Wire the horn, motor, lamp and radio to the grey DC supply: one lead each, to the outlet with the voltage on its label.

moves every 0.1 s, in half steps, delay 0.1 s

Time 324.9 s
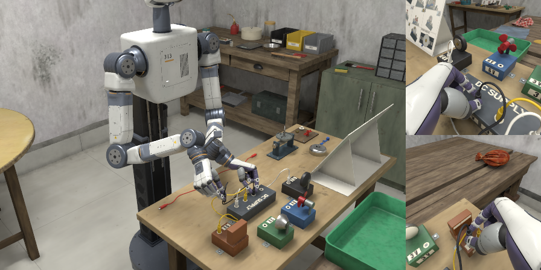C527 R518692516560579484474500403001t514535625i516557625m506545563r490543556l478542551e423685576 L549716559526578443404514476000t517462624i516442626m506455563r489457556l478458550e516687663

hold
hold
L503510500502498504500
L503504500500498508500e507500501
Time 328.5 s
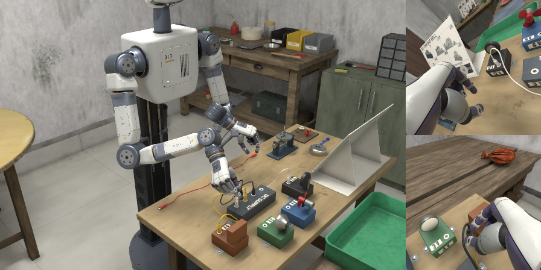C527 R535694523559579484474500403001t514535625i516557625m506545563r490543556l478542551e435683572 L552696603529596502407527524012t515472624i515435626m507456574r490460566l478461559e525687685

R574504532t501512496i501491497e560476475 L515518597538516489500e445496586
R574506532e566484497 L515526594539518488500e471486588
R574506532e568488516 L515534592539518488500
R576510534t503510497i502489497e568486521 L513542587541518489500
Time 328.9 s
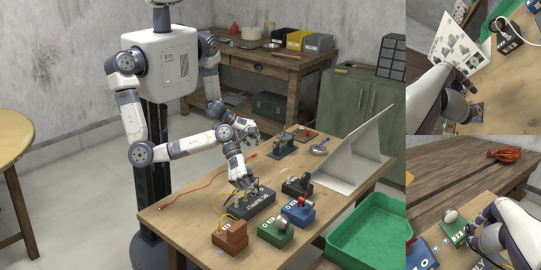C527 R550695530559579484474500404000t513536624i516557626m506545563r490543556l478542551e447678567 L555699623537590523413525542012t515472624i515435626m507456574r490460566l478461559e516686702

R576516531e566484524 L512550580541520489500
R570528528e560480519 L510560568542520488500
R564538526t502513496i502486495e555474503 L508566558542520488500
R550544517t502516495i502484494e542474491 L507566542539518491500
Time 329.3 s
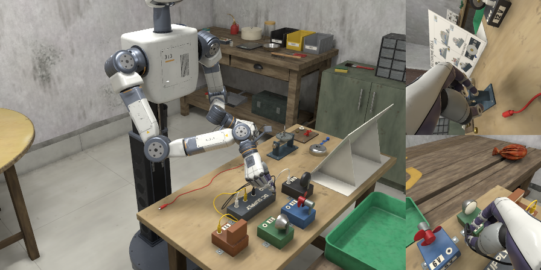C527 R565698536559579484474500403001t514536624i516557626m506545563r490543556l478542551e461675571 L558709640549577542422517560012t515472624i515435626m507456574r490460566l478461559e521679718

R537546508t503518494i503482493e531476485 L503562528534514491500
R520540502t503520493i503480492e518484490 L500552514523510494500
R510528501t504522492i504478491e510488493 L500540506511504497500
R503516500t503520493i504480492e503494494 L499524501
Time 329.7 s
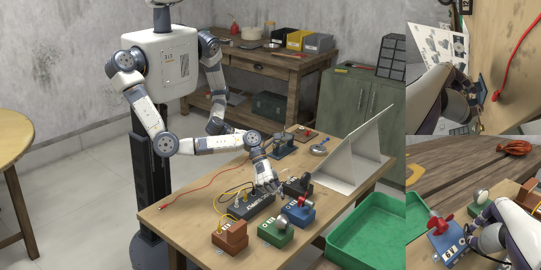C527 R573707538559579484474500404000t514536624i516557626m506545563r490543556l478542551e468670569 L560720647558562553429506570012t515472624i515435626m507456574r490460566l478461559e523677721

Rt503514496i503486495
Rt502511497i500489496
hold
Ri500488496
